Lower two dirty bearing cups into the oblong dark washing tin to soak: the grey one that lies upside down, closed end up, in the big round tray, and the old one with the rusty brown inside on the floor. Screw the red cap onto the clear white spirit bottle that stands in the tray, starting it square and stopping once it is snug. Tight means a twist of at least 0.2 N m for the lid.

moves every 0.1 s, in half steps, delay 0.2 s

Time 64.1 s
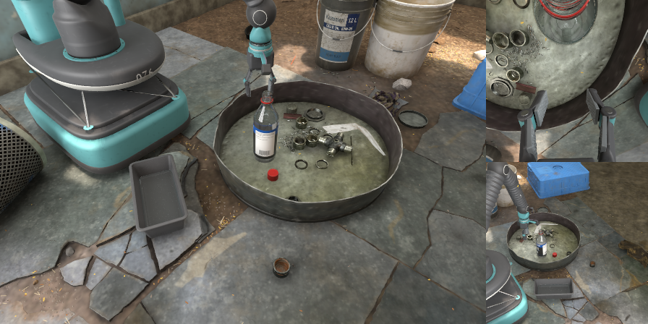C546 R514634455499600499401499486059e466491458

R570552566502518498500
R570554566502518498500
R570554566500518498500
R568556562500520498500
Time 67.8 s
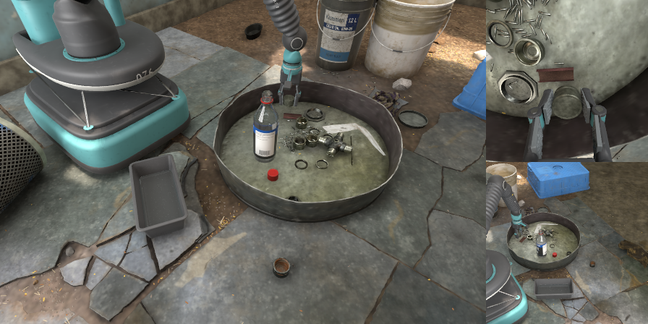C546 R536658479500600500402501521041e482518473

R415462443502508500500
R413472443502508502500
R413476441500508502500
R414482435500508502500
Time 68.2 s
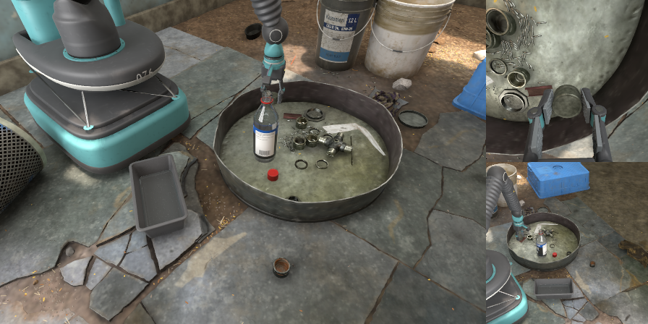C546 R518648467501600500404501526034e475503464

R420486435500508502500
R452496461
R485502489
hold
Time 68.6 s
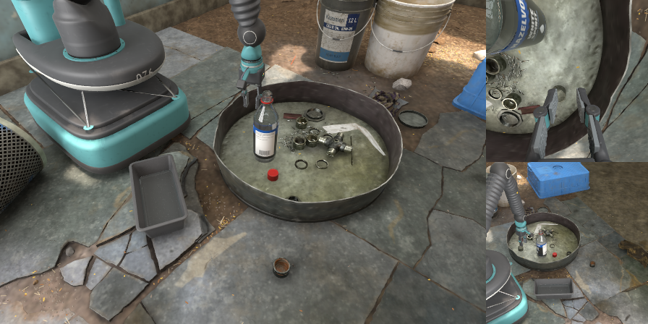C546 R503645455501600500405501531029e470496456

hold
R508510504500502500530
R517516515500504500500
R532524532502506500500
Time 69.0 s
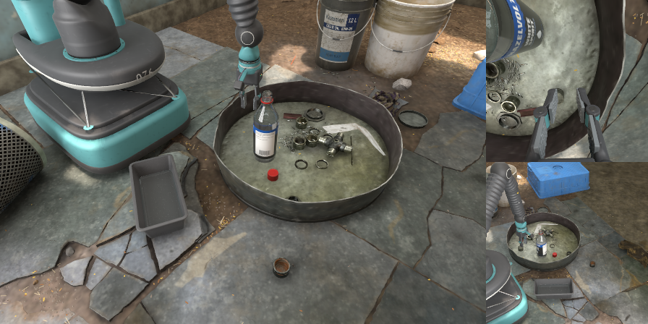C546 R503645455500600499405500532029e470496456

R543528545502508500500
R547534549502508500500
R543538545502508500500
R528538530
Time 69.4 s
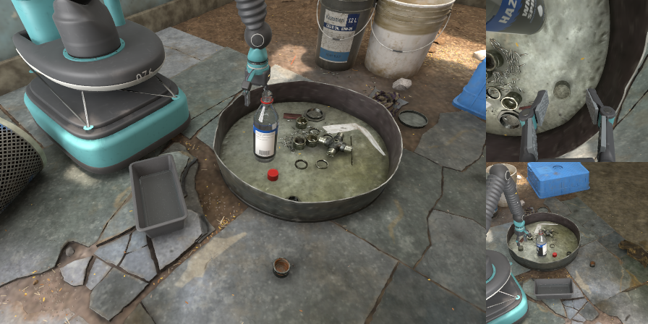C546 R512651464500600499407500537059e475503463

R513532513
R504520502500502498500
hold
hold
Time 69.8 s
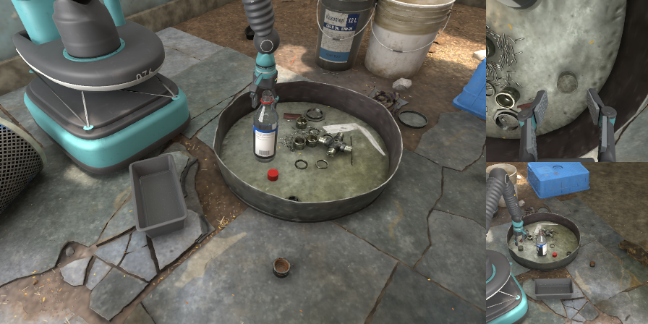C546 R516657468500600500408500539059e478509466

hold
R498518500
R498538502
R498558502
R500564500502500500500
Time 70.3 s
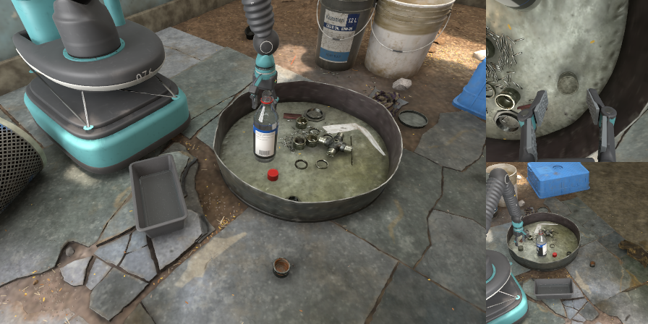C546 R516660468501600499408501540059e480513466

R500554500
R498536500
R498518500
hold
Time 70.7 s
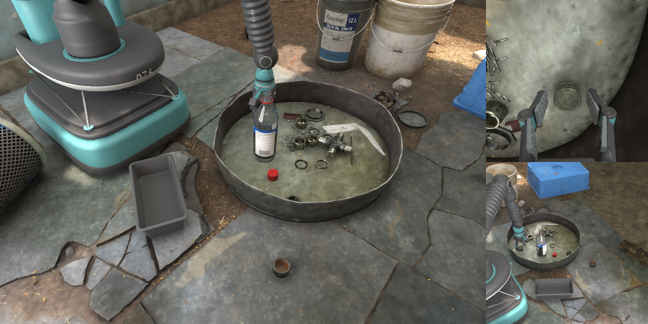C546 R516670468500600500408500540059e483521466

R500502500
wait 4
R500504500
hold
hold
hold
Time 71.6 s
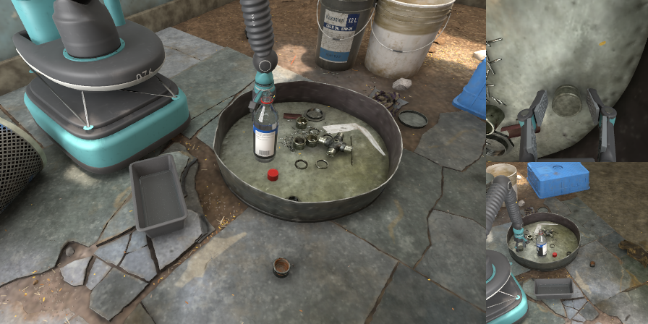C546 R516672468500600500408501540059e484523466

R500502500500500500470
hold
hold
hold
hold
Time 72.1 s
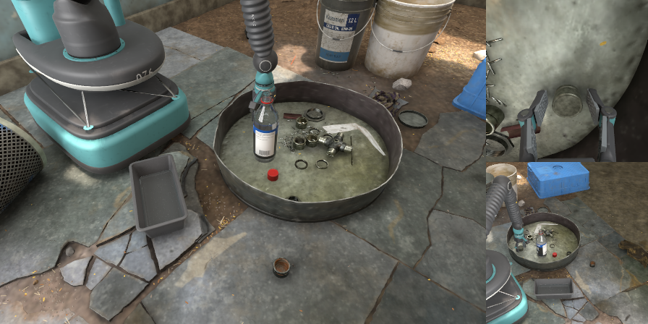C546 R516672468501600499408501540054e484523466

hold
R498492500
R496476500502500500500
R489450489
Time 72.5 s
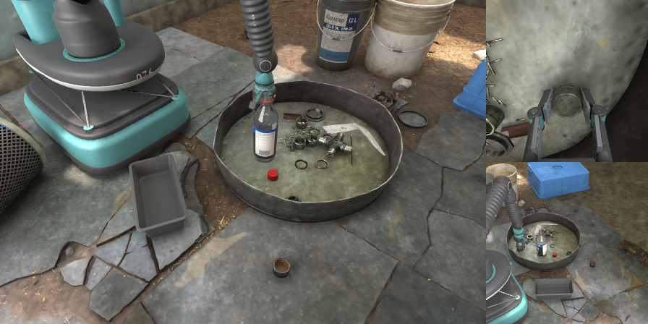C546 R516672468500600499408501540041e484523466

R477428477502502500500
R462420460502504502500
R445426447500506502500
R434440434500506502500
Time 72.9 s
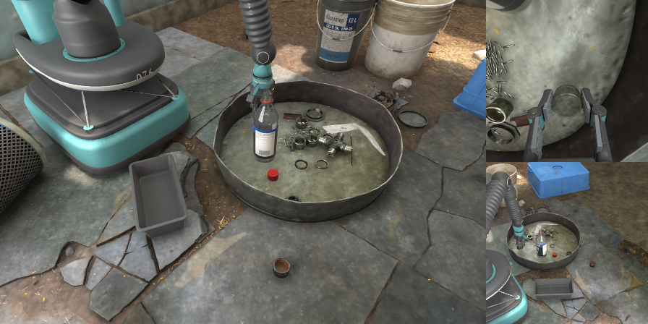C546 R512660464501600500409501541041e478509462

R428452427502504500500
R424464425502504502500
R425470423500506502500
R425476421500506502500
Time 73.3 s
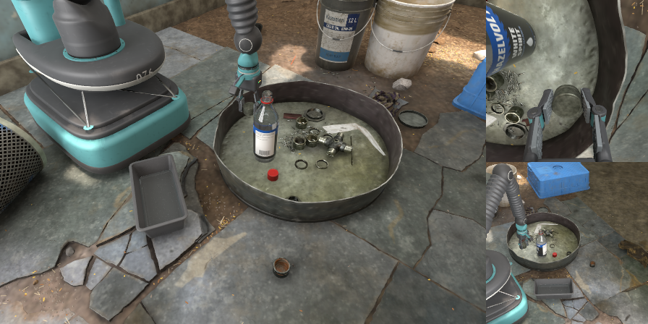C546 R500648452501600500410501544041e471498453

R425480417502506500500
R427486415502502502500
R429490413
R431492412502498502500
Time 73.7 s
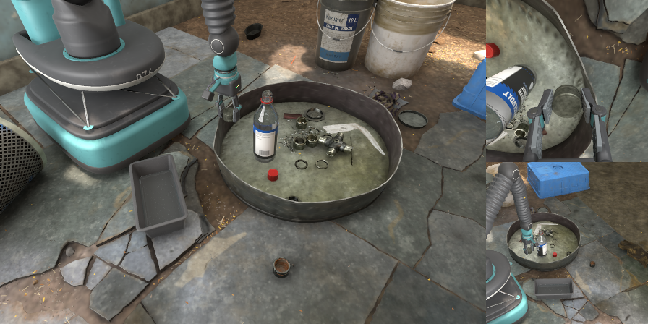C546 R484642434500600499413501549041e462491439

R433496410502500500500
R438502408502502500500
R440506408502502500500
R442508406504502498500
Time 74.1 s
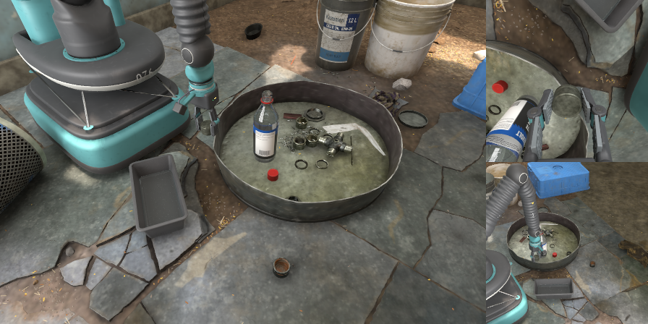C546 R469640415499600499415500552041e453488423

R442512402504504498500
R444516400502506498500
R444520402502506498500
R446522404502506498500
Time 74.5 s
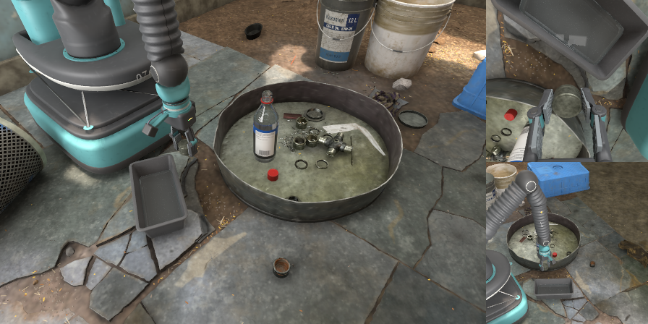C546 R454641392499600500418500558041e439491403

R448526409500506498500
R455528423500506500500
R469528448500504500500
R484522471500502500500
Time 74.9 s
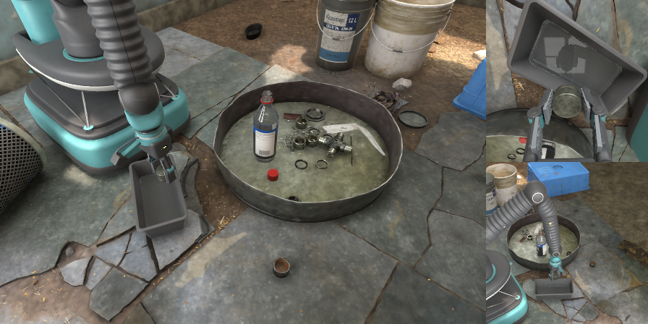C546 R444644375500600500423500563041e430495393

R493512486
hold
hold
R500504500
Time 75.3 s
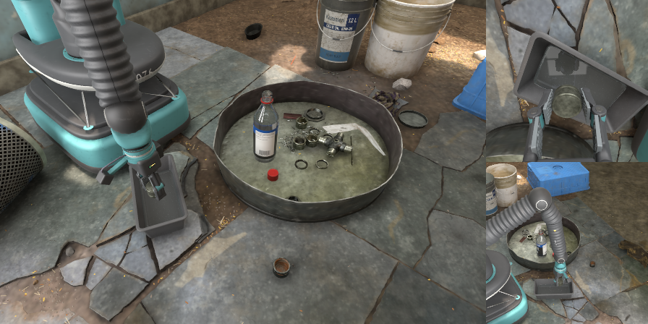C546 R440648367500600500424500565041e427500387

hold
hold
R500506500
hold
hold
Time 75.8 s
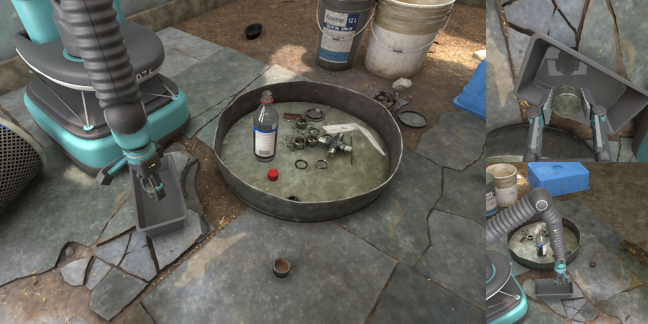C546 R440648367500600500424500565041e427500387

hold
R500520500
R500540500
R498568502
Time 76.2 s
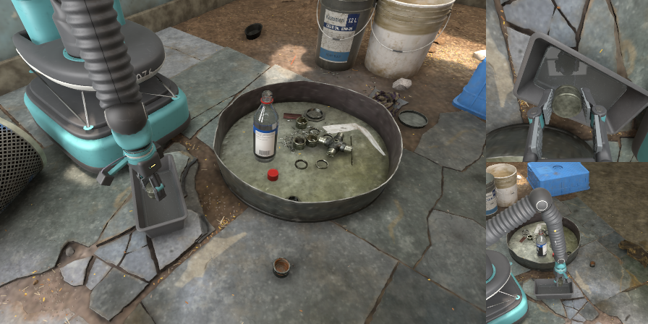C546 R440650367500600500424500565041e427501386

R498584502
R500578500
R500560500
R500542500
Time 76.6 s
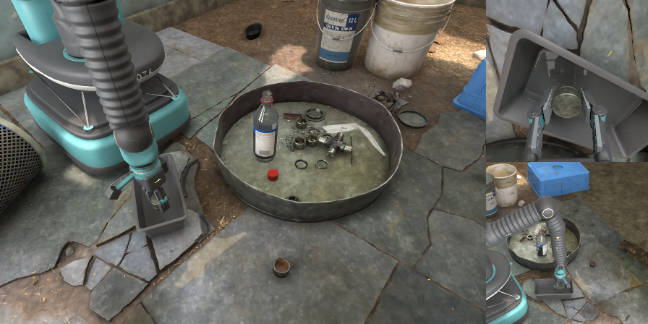C546 R440663367499600500425500566041e430511382

R498528500502498498500
R498514500
hold
hold
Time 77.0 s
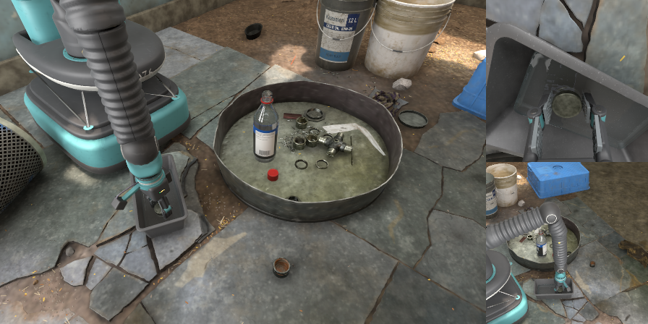C546 R440671367499600500424499565041e433520378

hold
hold
R498506502502498498518
hold
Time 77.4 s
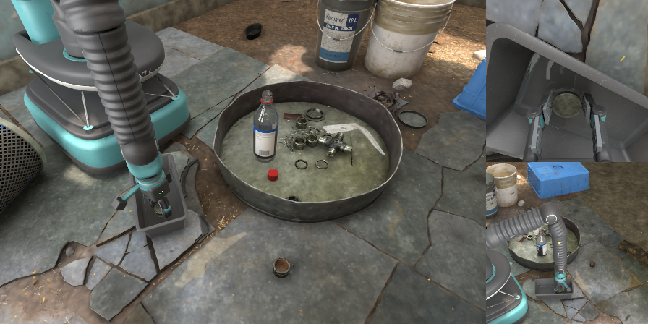C546 R440671367499600500424499566041e433520378

hold
hold
hold
hold
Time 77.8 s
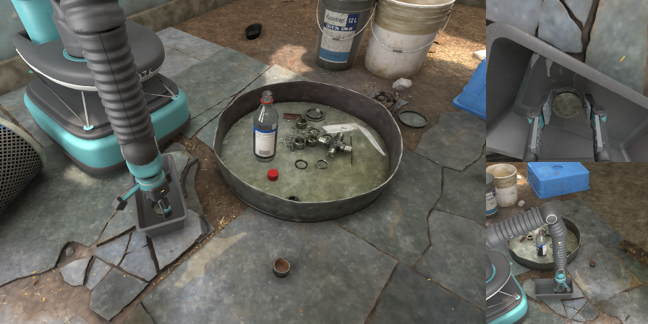C546 R440671367499600500424499565054e433520378

R500494500
R500480502
R502456498500498498500
R508432493500496498500
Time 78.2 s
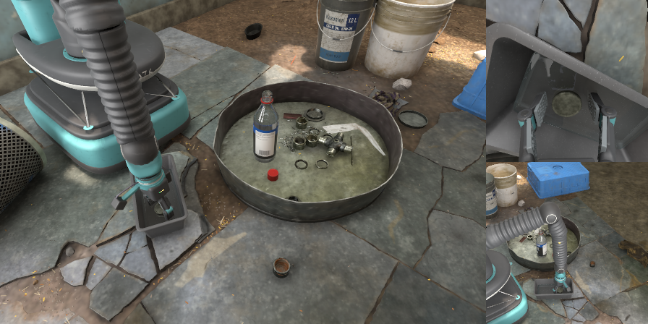C546 R440669367499600500424499565059e433520379

R523420479502492498500
R540424464502486498500
R557446449500484500500
R570474440500480500500
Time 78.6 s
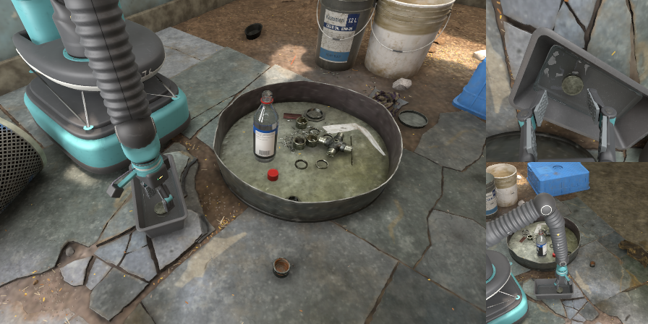C546 R445652363500600499421500561059e430505385

R580496437500474500500
R586506439498470502500
R590512443498468502500
R593512448498466500500
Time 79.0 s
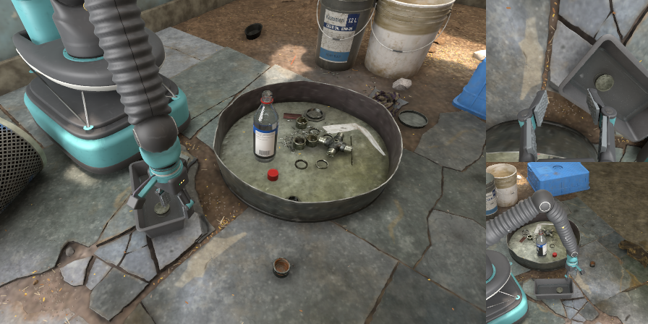C546 R461649351499600498411500546059e436508387

R595514452498464500500
R595514454496462500500
R597516458496460500500
R599516460496458498500
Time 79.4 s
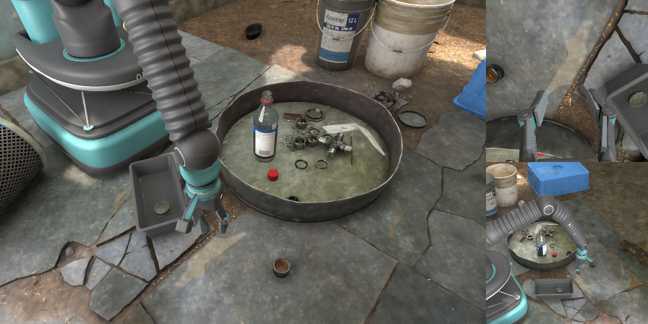C546 R479651341499600497403499524059e443516387

R599518462496458498500
R599520462496456498500
R594526464496456500500
R590532467496456500500
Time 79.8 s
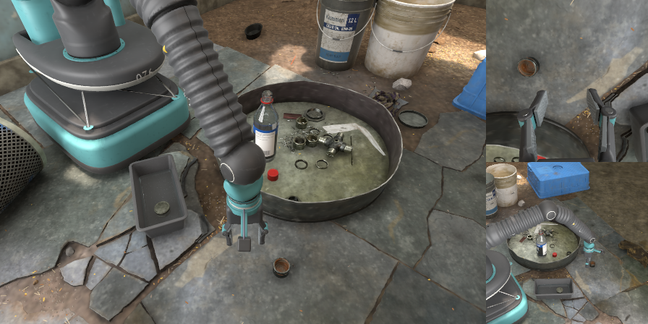C546 R503654332501600494401500488059e453534388

R572534472498462498500
R545534483498472498500
R523528489498482498500
hold
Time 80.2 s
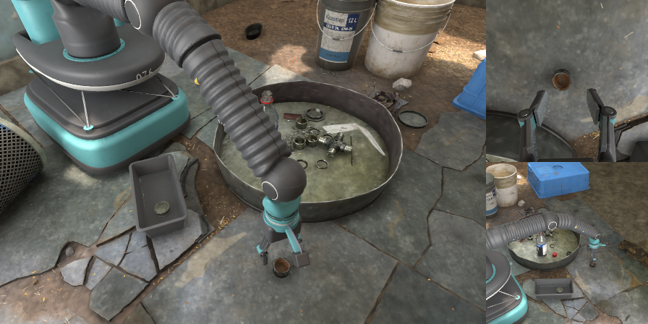C546 R518660327502600493408499462059e458554389

hold
R500504498
hold
R500514500
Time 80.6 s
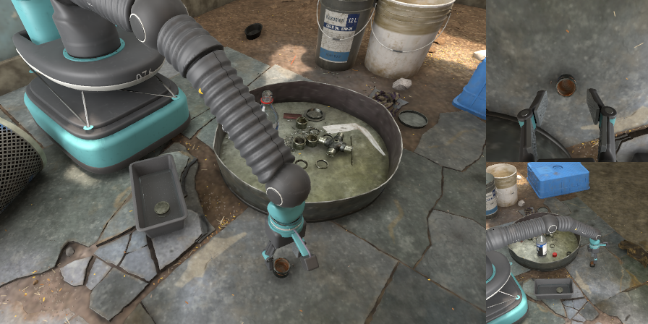C546 R519661326503600492409500459059e458557389

R500530500
R500550500
R500564502
R500562502
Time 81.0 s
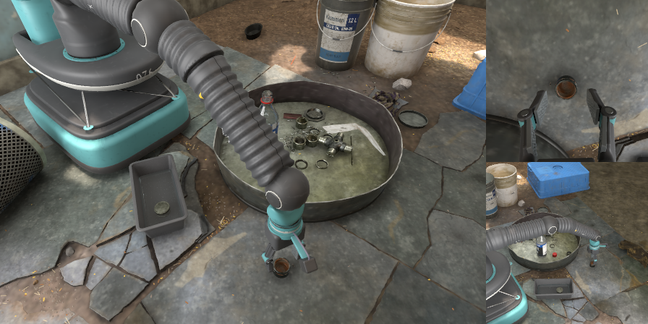C546 R519666326503600492409500459059e458562389

R500548500
R500530498
hold
hold
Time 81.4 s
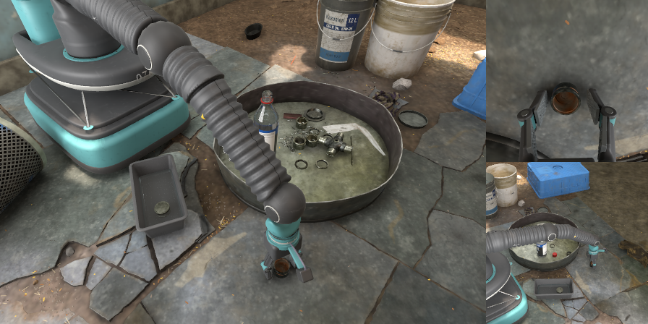C546 R519676327503600492409500459059e457572390

R502504498
hold
hold
R500504498500500500470
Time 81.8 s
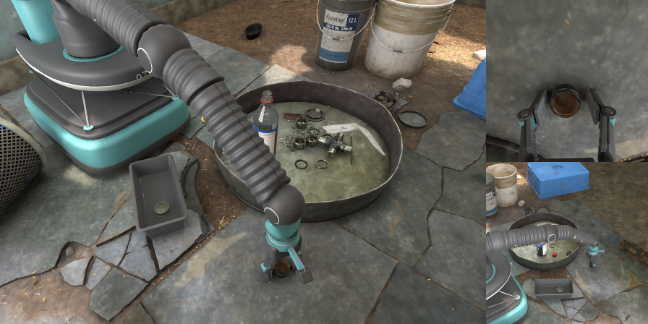C546 R519676327503600492409500459059e457572390

hold
hold
R502506500
hold
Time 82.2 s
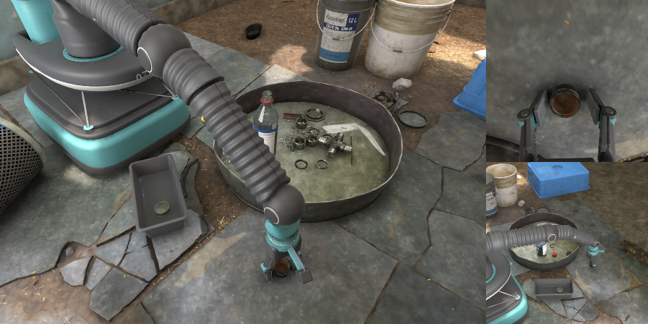C546 R519676327503600492409500459058e457572390

hold
hold
hold
R500498498
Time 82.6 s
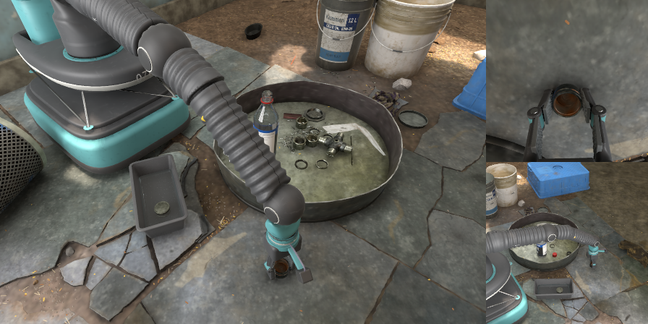C546 R519676327504600492409500459041e458572390

R500480500
R496452502500498500500
R485426509500496500500
R467416522502490500500
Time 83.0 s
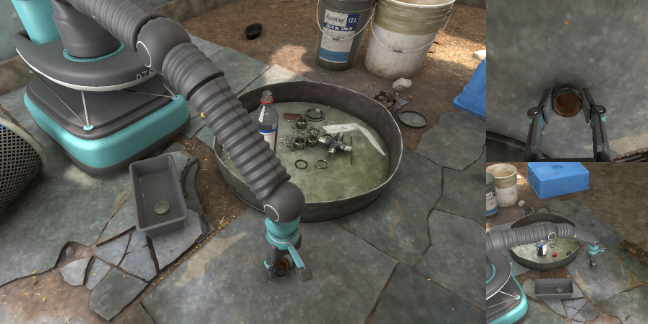C546 R518671327504600492409500458041e458564389

R448422537502484500500
R431442550502480500500
R418464557502476502500
R412482563502474502500
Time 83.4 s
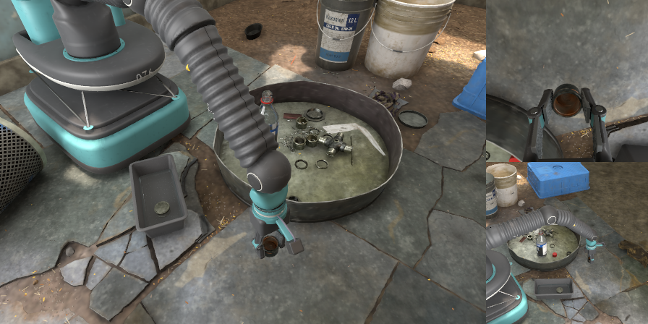C546 R508654334505600492414500449041e455534389

R410490565502474502500
R410492565502476502500
R410494563502476502500
R410494563502474502500
